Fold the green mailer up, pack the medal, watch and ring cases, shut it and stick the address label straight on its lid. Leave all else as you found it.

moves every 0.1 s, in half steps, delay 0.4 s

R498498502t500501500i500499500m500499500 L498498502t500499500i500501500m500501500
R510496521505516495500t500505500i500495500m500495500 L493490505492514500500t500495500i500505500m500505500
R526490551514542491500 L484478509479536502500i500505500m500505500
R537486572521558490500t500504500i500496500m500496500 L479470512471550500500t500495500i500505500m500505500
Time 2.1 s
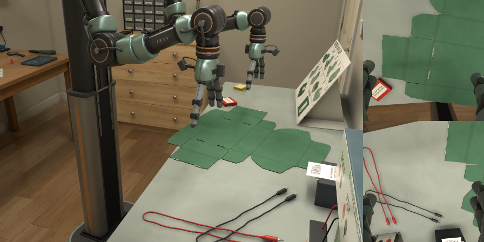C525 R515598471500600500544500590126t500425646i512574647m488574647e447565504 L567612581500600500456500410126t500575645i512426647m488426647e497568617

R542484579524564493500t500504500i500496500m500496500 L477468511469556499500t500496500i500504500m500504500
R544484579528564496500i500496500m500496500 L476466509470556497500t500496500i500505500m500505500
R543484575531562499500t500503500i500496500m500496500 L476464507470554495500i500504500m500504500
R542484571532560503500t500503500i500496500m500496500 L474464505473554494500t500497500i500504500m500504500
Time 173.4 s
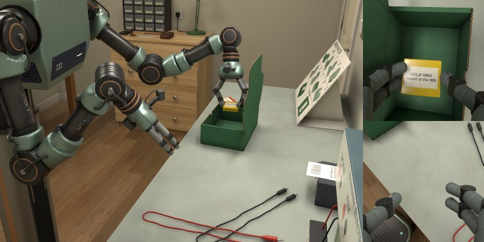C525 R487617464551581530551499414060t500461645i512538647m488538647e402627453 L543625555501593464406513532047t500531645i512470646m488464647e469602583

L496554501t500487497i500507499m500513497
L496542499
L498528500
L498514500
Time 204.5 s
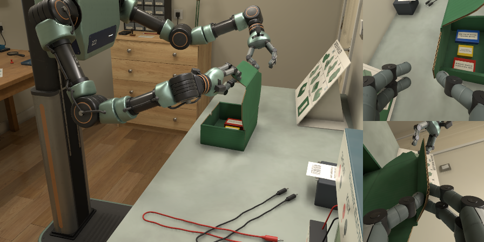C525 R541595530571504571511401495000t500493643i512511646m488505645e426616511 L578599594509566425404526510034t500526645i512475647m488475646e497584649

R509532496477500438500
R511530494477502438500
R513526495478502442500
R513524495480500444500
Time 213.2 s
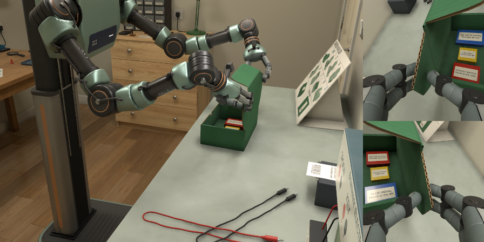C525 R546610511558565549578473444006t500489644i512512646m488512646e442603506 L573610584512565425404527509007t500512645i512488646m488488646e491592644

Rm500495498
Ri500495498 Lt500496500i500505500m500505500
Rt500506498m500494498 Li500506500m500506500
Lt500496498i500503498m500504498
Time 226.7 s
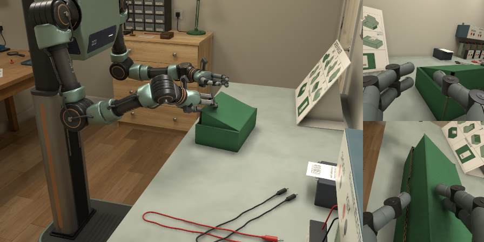C525 R518626548553553566584462462044t500470645i512527645m488536647e415624527 L539622604564497423423492437026t500522646i512480647m488479647e426626673

R498524502504500511500m500498500
R496514501i500501500m500497500
R496504501
Rm500496500
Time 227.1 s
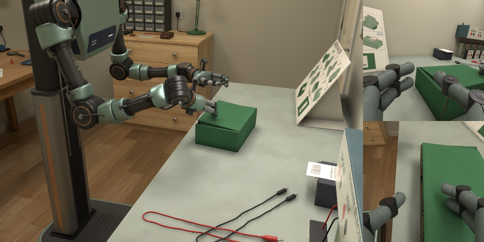C525 R517631548536557574591495460052t500466646i512532646m488539647e423621524 L539622604564497423423492437026t500522646i512480647m488479647e426626673

Rm500494500
hold
Rm500493500
hold
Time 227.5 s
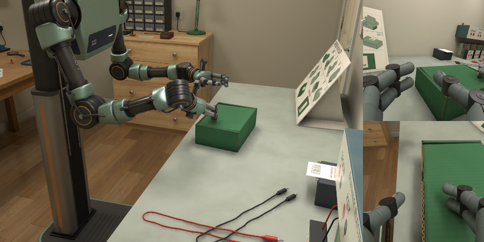C525 R517632548536557574591495460054t500466646i512533646m488539647e423621524 L539622604564497423423492437026t500522646i512480647m488479647e426626673

Rm500493499 L498498498
Rm500492499
hold
Rm500492500
hold
R497490497t500502500i500498500m500493500
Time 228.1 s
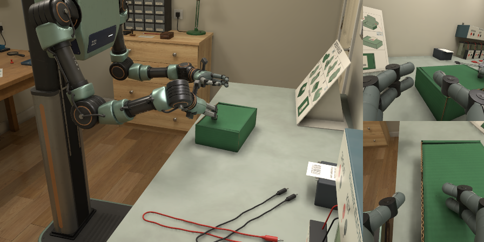C525 R517632548536557574591495460053t500466646i512533646m488538647e423621524 L539622604564497423423492437026t500522646i512480647m488479647e426626672

R496468491500500500500m500494500
R497444485t500504500i500496500m500495500
R496438483498500498500t500503499i500498500m500498500
R495452487t500507498i500495499m500496499
R497476493t500502500i500499500m500499500
Rt500504500i500497500m500496500
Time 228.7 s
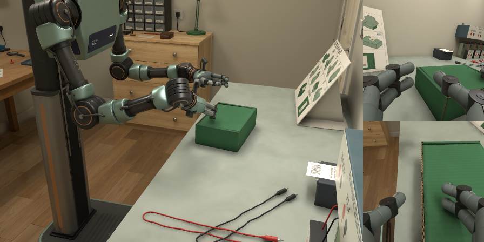C525 R517628547536557574591495459048t500467646i512532646m488532646e424620522 L539622604563497423423492437026t500522646i512480647m488479647e426626672

Rt500498501i500500501m500500501
hold
B504501499
B515502496
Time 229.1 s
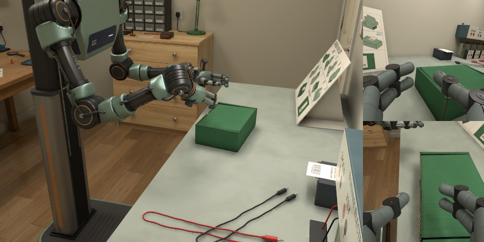C525 R517620544536558573591494459040t500472645i512529646m488529646e425619519 L539622604563497423423492437026t500522646i512480647m488479647e426626672

B529505492
L508504500 B543507488
B550508486
B552508486
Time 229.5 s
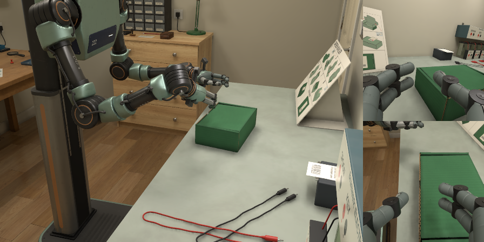C525 R518620544537558573591493459041t500471645i512529647m488528647e427619519 L540621603563497423423492437026t500522646i512480647m488479647e428626672

B548507487
B536505490
B522503494
hold
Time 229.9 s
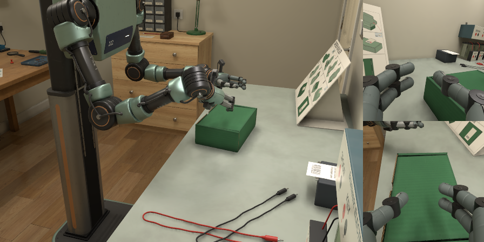C525 R538621536540558571589494455041t500471645i512529647m488529647e444619515 L563623595560497420420492440026t500522646i512480647m488479647e452626668

hold
hold
hold
hold
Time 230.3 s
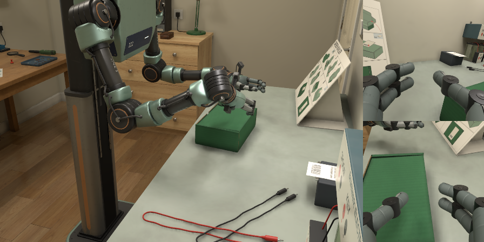C525 R548621532541558571589494454041t500471645i512529647m488529647e453619513 L574623590558497419419492442026t500522646i512480647m488479647e464626666

hold
hold
hold
hold
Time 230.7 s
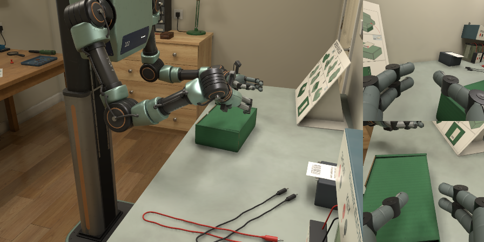C525 R546620532541558571588494454041t500471645i512529647m488529647e453619513 L572622591558497419419492442026t500522646i512480647m488479647e463626666

hold
R521500460493500476500t500505500i500495500m500494500
R542502419486500450500
R547504398482502443500t500505500i500495500m500494500
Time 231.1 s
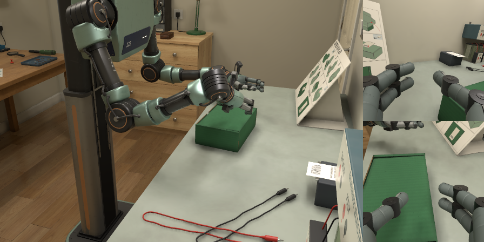C525 R546620532541558571588494454041t500471645i512529647m488529647e453619513 L572622591558497419419492442026t500522646i512480647m488479647e464626666

R546504395479506446500t500501500i500499500m500498500
R546502391475510447500t500504499i500496499m500496499
R542500393470512450500t500502500i500497500m500499500
R539502390465516455500t500504499i500497499m500496499
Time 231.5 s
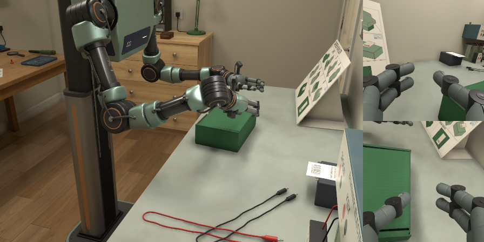C525 R552621521553551567584470455033t500475645i512525647m488524647e451618507 L573622591558497419419492442026t500522646i512480647m488479647e464626666

R534502391464520459500t500500501i500499500m500500501
R528500390461522463500m500501500
R525500389458524468500m500501500
R521500386455526472500
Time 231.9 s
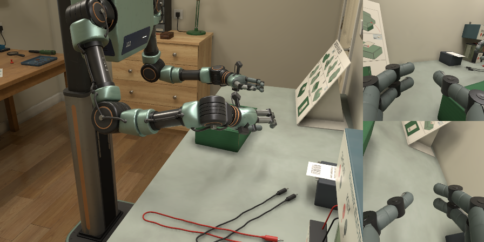C525 R562621497575540553563433461026t500478645i512521646m488521647e447614496 L572622591558497419419492442026t500522646i512480647m488479647e464626666

R517500397458524476500
R510500437472516486500
R502498480
hold
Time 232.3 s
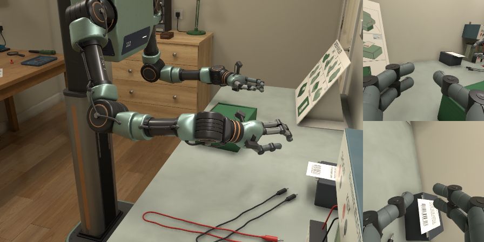C525 R569622471591531529538411476026t500477646i512521646m488521647e445611491 L572622590558497419419492442026t500522646i512480647m488479647e464626666

hold
hold
hold
R517530506t500501499m500499500
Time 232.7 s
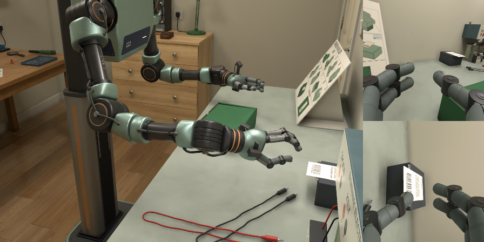C525 R571622459595527515529405488026t500477646i512521646m488521647e445609489 L572622590558497419419492442026t500522646i512480647m488479647e464626666

R537560508t500503499i500498500m500498500
R545558508t500504499
R545542508t500503500i500498500m500497500
R543526509t500501500
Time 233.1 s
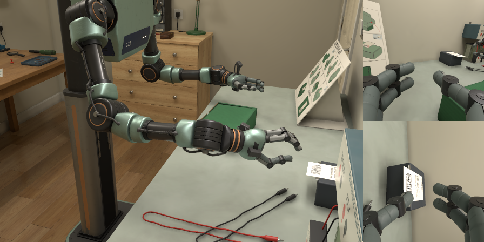C525 R571623459595527515529405488026t500477646i512521646m488521647e445609489 L572622590558497419419492442026t500522646i512480647m488479647e464626666

R539514509t500504499i500496499m500496499
R523506507t500501500i500499500m500499500
R507500504t500503499i500498499m500497499
Rt500499500i500501500m500499500
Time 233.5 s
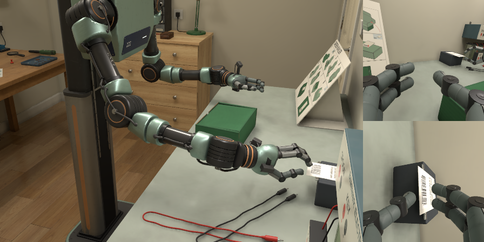C525 R582635461595527516528405488020t500481645i512519646m488518647e460606494 L573622590558497419419492442026t500522646i512480647m488479647e464626666

Rt500503499i500498499m500497499
Rt500499501i500501501m500501501
R498498502t500502500i500499500m500499500
Rt500505499i500496500m500496499
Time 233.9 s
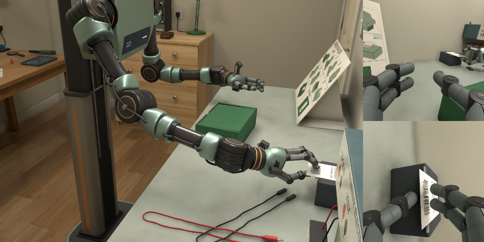C525 R586636461595527515529405488016t500483644i512517646m488516646e464604495 L573622590558497419419492442026t500522646i512480647m488479647e463626666

Rt500500501i500498501m500500501
Rt500500501i500500501m500499500
Rt500503499i500498499m500497499
Rt500501500i500499500m500499500
Rt500503499i500497499m500498499
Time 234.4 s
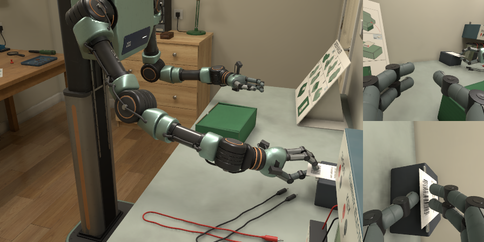C525 R586636461595527515529405488012t500486645i512515646m488514646e464604495 L572622590558497419419492442026t500522646i512480647m488479647e463626666

Rt500498501i500501501m500502501
Rt500502500i500499500m500499500
Rt500501501i500498501m500499501
Rt500501500i500499500m500499500
Rt500504499i500496499m500496499
Rt500501500i500499500m500499500
Rt500503499i500497499m500497499
Rt500503501i500496501m500497501
hold
Rt500498501i500496501m500502501
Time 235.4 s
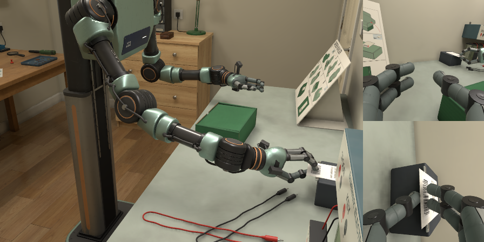C525 R586636461595527515529405488004t500490645i512511646m488510646e464604495 L572622590558497419419492442026t500522646i512480647m488479647e463626666

Rt500501499i500499499m500499499
Rt500504498i500498498m500496498
Rt500508496i500496497m500493497
Rt500508497i500495498m500492498
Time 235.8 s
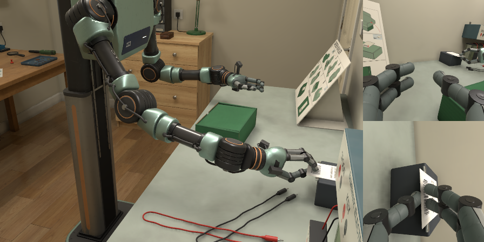C525 R586636461595527515529405488000t500491646i512508647m488509647e464604495 L572622590558497419419492442026t500522646i512480647m488479647e463626666

Rm500493497
Rm500493497
Ri500495498
hold
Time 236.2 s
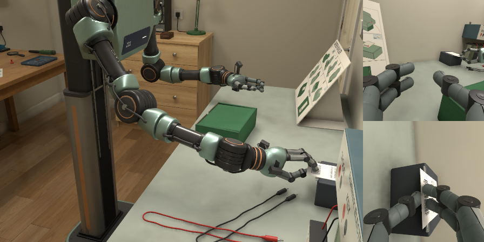C525 R586636461595527515529405488000t500492645i512507646m488509646e464604495 L573622590558497419419492442026t500522646i512480647m488479647e464626666

hold
R493482503
R489464504
R482448506i500494498m500494498
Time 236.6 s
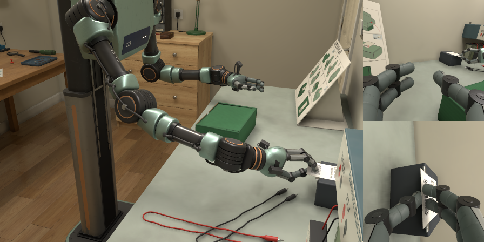C525 R586636461595527515529405488000t500493645i512506646m488509646e464604495 L572622590558497419419492442026t500522646i512480647m488479647e464626666

R480432508
R479426510
R482424508
R484420509
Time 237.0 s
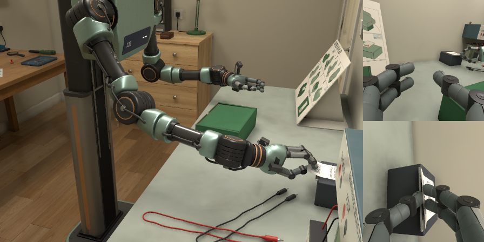C525 R585632462595527515529405488000t500493645i512506646m488508646e460606494 L573622590558497419419492442026t500522646i512480647m488479647e463626666

R487418505
R491448504
hold
hold
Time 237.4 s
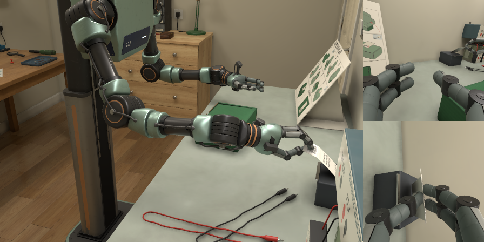C525 R581616463595527515529405488000t500493645i512506646m488507646e455608492 L572622590558497419419492442026t500522646i512480647m488479647e464626666

hold
R458500532523498515500
R419504562546498533500
R403510567551504540500
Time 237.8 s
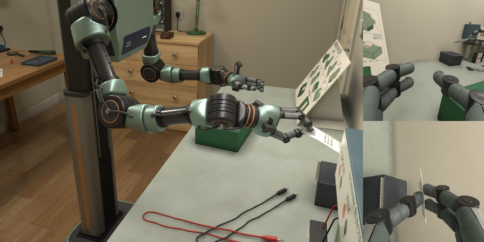C525 R579607464595527515529405488000t500493645i512506646m488507646e454607490 L572622590558497419419492442026t500522646i512480647m488479647e464626666

R406512565550508544500
R413514561547512547500
R420514554545518549500
R426516547540524550500
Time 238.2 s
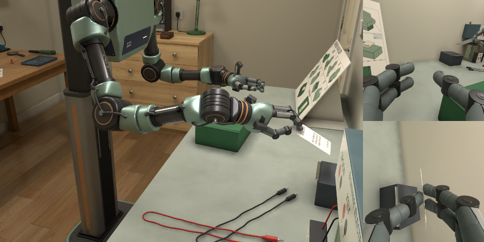C525 R569609472590537522542415469000t500493645i512506646m488507646e443609488 L573622590558497419419492442026t500522646i512480647m488479647e463626666

R429514542536530551500
R435512537532536548500
R442512530527538545500i500493497m500496499
R447512527523542544500
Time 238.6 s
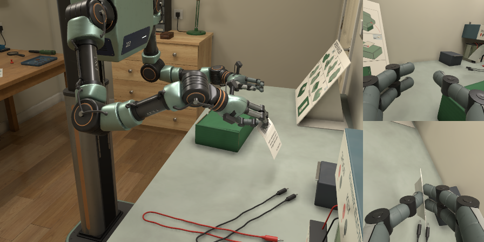C525 R553612484579554528559444442000t500493645i512506646m488507646e434609485 L572622590558497419419492442026t500522646i512480647m488479647e464626666

R454510523520544541500
R470504514511528525500
R489500506504510509500
hold
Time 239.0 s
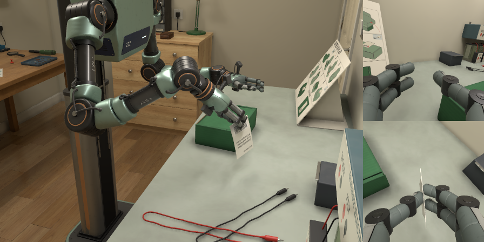C525 R537616492562575525550487415000t500493645i512506646m488508646e432610486 L572622590558497419419492442026t500522646i512480647m488479647e464626666

hold
hold
B497504495
B493512487
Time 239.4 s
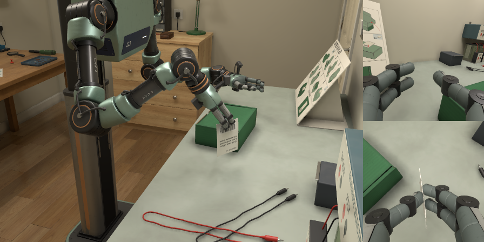C525 R532618495554582520536500407000t500493645i512506646m488508647e433612488 L573622591558497419419492442026t500522646i512480647m488479647e464626666

B487521478
B482530470
B478537462
B475544454
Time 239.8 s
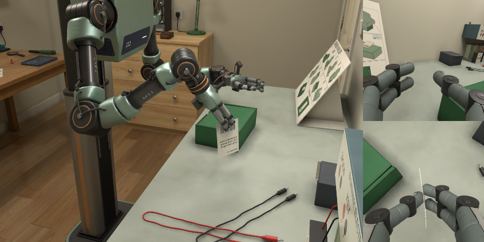C525 R531618494554582520535500406000t500493645i512506646m488508647e431612490 L572622590558497418418492443026t500522646i512480647m488479647e464626668

R500498502 B472550448
B470554443
B468557440
B467559438
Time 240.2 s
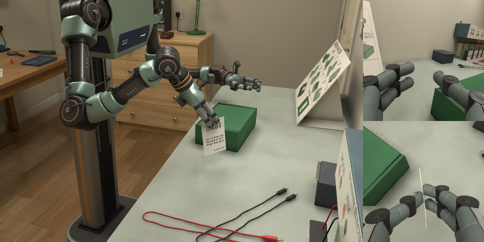C525 R519617500555582516528500404000t500493645i512506646m488508647e420612502 L568622591551497414414492450026t500522646i512480647m488479647e467626677

B467560438
B468559438
B469556441
B471552445
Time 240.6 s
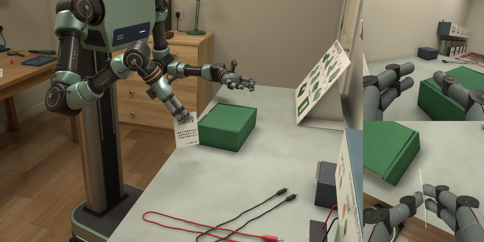C525 R497618511557582506511500401000t500493645i512506646m488508647e400612531 L561622593536497407407492465026t500522646i512480647m488479647e475626695

B474546451
B477540457
B480534464
B484526472
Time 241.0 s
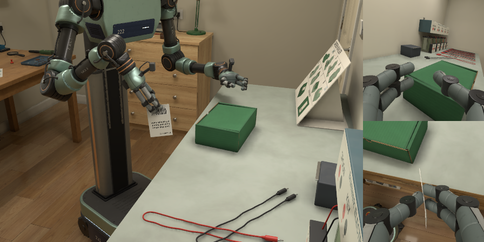C525 R475617529557582496492500400000t500493645i512506646m488508647e384612566 L554622598518497402402492483026t500522646i512480647m488479647e488626713

B489517482
B495508491
hold
hold
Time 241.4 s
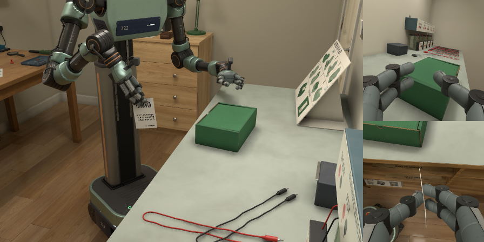C525 R461617545556582487478500402000t500493645i512506646m488508647e376612596 L549622602503497400400492497026t500522646i512480647m488479647e501626725

hold
hold
hold
hold
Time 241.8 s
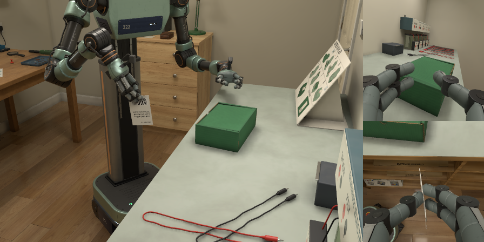C525 R459617548556582486476500403000t500493645i512506646m488508647e375612599 L548622603501497400400492500026t500522646i512480647m488479647e503626727

hold
hold
hold
R503494503498498500500 L500498500500502500500t500498500i500501500m500502500
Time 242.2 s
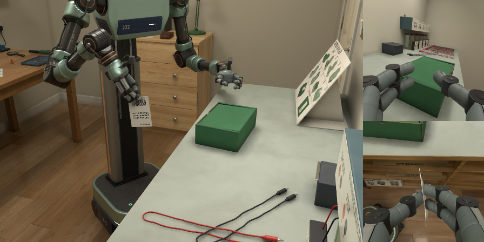C525 R459617548556582486476500403000t500493645i512506646m488508647e375612599 L548622602501497400400492499026t500522646i512480647m488479647e502626727

R524480503491484494500 L501498484505508495500t500494500i500505500m500506500
R549466503483468486500 L505498466512514492500
R561462501479462483500 L509498457514518493500t500494500i500505500m500506500
R564464500477464483500 L509500457516518493500t500494500i500505500m500506500
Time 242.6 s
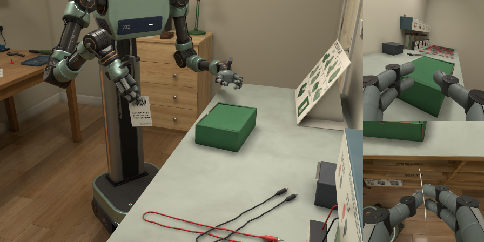C525 R459618547556582486476500403000t500493645i512506646m488508647e375612599 L548622602501497400400492500026t500522646i512480647m488479647e503626727

R561466501475466484500 L509500461518516494500i500505500m500505500
R560468505473464484500 L506498462520516494500t500498499i500501500m500502499
R562476506473466482500 L508498465520514494500t500495498i500503499m500504498
R563484504473468482500 L509498467522512495500t500499500i500502500m500501500
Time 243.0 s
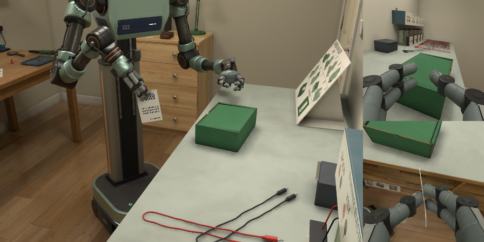C525 R470611547566575490498488401000t500493645i512506646m488508647e386613598 L549622594490505401401497510013t500515646i512485647m488485647e510626716

R564488506471468481500 L509498467522512495500
R564494508469470481500 L509496467522512495500
R566498508467472481500 L508496471523510497500
R566502508465474480500 L508494473525508497500
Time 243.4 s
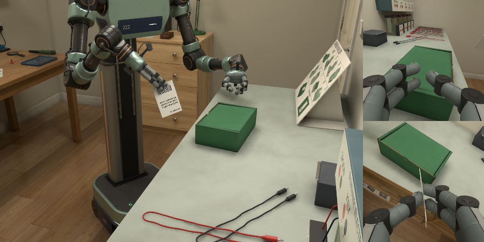C525 R484605548577564495521468408000t500493645i512506646m488508647e398615599 L550623586480520404402499521004t500510645i512488646m488490646e516623704

R565504510465474482500 L508494475525506497500
R565506512465474482500 L510492475523506497500
R567510513464476480500 L510492475523506497500
R568512515462478479500m500495498 L509490477525504497500
